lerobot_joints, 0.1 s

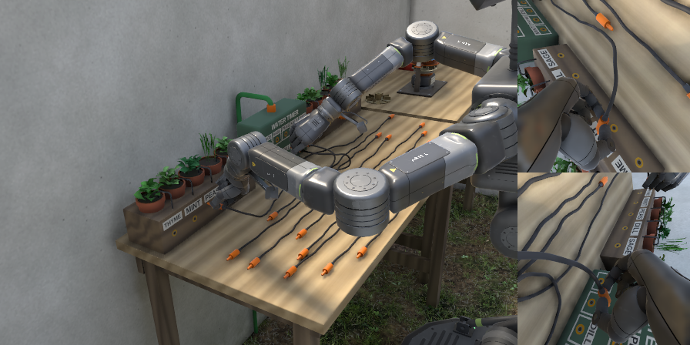R joints 107 16 -114 88 61 -31 -4, 601 44 883, 63 -12 -77, 8 99 -9, 3, tips 18 34 106, 18 58 108, 7 45 63, -10 43 56, -22 42 51. L joints 76 66 -68 85 85 -55 -85, 601 433 886, 60 40 -69, -16 91 39, 3, tips 17 -34 106, 18 -59 108, 6 -45 63, -10 -43 57, -22 -42 51. Torso joints 228. Base. Camera -141 1270 1524, 53 -73 -44, -83 -56 -6
{"right_j1.pos": 106.8, "right_j2.pos": 15.7, "right_j3.pos": -114.4, "right_j4.pos": 88.5, "right_j5.pos": 61.2, "right_j6.pos": -30.6, "right_j7.pos": -3.9, "right_grip.pos": 3, "right_thumb_x.pos": 17.6, "right_thumb_y.pos": 33.6, "right_thumb_z.pos": 106.3, "right_index_x.pos": 18.5, "right_index_y.pos": 58.1, "right_index_z.pos": 108.3, "right_middle_x.pos": 6.6, "right_middle_y.pos": 44.7, "right_middle_z.pos": 63.3, "right_ring_x.pos": -9.9, "right_ring_y.pos": 42.6, "right_ring_z.pos": 56.4, "right_little_x.pos": -21.8, "right_little_y.pos": 41.6, "right_little_z.pos": 51.2, "left_j1.pos": 75.8, "left_j2.pos": 66.3, "left_j3.pos": -67.9, "left_j4.pos": 85.2, "left_j5.pos": 84.6, "left_j6.pos": -54.6, "left_j7.pos": -85.5, "left_grip.pos": 3, "left_thumb_x.pos": 17.4, "left_thumb_y.pos": -34.0, "left_thumb_z.pos": 106.1, "left_index_x.pos": 18.3, "left_index_y.pos": -58.9, "left_index_z.pos": 107.5, "left_middle_x.pos": 6.5, "left_middle_y.pos": -44.6, "left_middle_z.pos": 63.5, "left_ring_x.pos": -9.9, "left_ring_y.pos": -42.9, "left_ring_z.pos": 56.8, "left_little_x.pos": -22.1, "left_little_y.pos": -42.1, "left_little_z.pos": 51.1, "t1.pos": 228.0, "forward.pos": 0.0, "left.pos": 0.0, "turn_left.pos": 0.0}

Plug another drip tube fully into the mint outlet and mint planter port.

{"right_j1.pos": 104.9, "right_j2.pos": 9.0, "right_j3.pos": -114.5, "right_j4.pos": 80.5, "right_j5.pos": 67.8, "right_j6.pos": -27.4, "right_j7.pos": -11.7, "right_grip.pos": 0, "right_thumb_x.pos": 18.6, "right_thumb_y.pos": 40.6, "right_thumb_z.pos": 103.3, "right_index_x.pos": 19.5, "right_index_y.pos": 50.1, "right_index_z.pos": 104.3, "right_middle_x.pos": 6.6, "right_middle_y.pos": 44.2, "right_middle_z.pos": 62.6, "right_ring_x.pos": -9.9, "right_ring_y.pos": 43.4, "right_ring_z.pos": 55.6, "right_little_x.pos": -21.4, "right_little_y.pos": 41.6, "right_little_z.pos": 51.2, "left_j1.pos": 75.6, "left_j2.pos": 64.1, "left_j3.pos": -67.3, "left_j4.pos": 78.8, "left_j5.pos": 90.1, "left_j6.pos": -57.4, "left_j7.pos": -97.8, "left_grip.pos": 0, "left_thumb_x.pos": 17.6, "left_thumb_y.pos": -37.4, "left_thumb_z.pos": 104.7, "left_index_x.pos": 19.0, "left_index_y.pos": -55.1, "left_index_z.pos": 105.6, "left_middle_x.pos": 6.5, "left_middle_y.pos": -44.6, "left_middle_z.pos": 63.6, "left_ring_x.pos": -10.0, "left_ring_y.pos": -42.9, "left_ring_z.pos": 56.9, "left_little_x.pos": -21.8, "left_little_y.pos": -42.1, "left_little_z.pos": 51.0, "t1.pos": 228.0, "forward.pos": 0.1, "left.pos": 0.0, "turn_left.pos": 0.0}
